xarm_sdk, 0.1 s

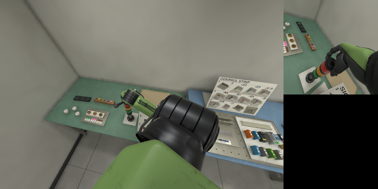R 403 -274 314, 0 0 -100, 87 -49 0, 17, tips -5 24 124, 34 67 126, 6 45 69, -10 42 62. Base. Head -52 54. Camera 94 -58 904, 36 -46 -81, -79 -61 0
arm.set_servo_cartesian([403.3, -273.6, 313.7, 180.0, 0.0, 60.4])
arm.set_gripper_position(148)
arm.move_thumb(-5.3, 24.1, 124.3)
arm.move_index(34.3, 66.8, 125.6)
arm.move_middle(6.4, 44.8, 69.2)
arm.move_ring(-9.9, 42.0, 61.9)
base.move(0.0, 0.0, 0.0)
head.move(-52.1, 54.0)

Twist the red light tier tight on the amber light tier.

arm.set_servo_cartesian([404.0, -273.8, 313.4, 180.1, 0.0, 60.4])
arm.set_gripper_position(30)
arm.move_thumb(9.7, 32.1, 123.3)
arm.move_index(24.3, 59.8, 122.6)
arm.move_middle(6.5, 44.8, 68.5)
arm.move_ring(-9.9, 42.0, 62.0)
head.move(-51.9, 54.0)
